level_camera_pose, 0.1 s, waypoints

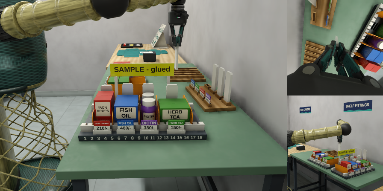R 164 148 1207, 2 100 0, -100 2 -7, 8. Base. Camera 384, 0 33 94, 100 1 0
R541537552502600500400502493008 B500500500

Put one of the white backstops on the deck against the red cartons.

R513535562501600500400501490001
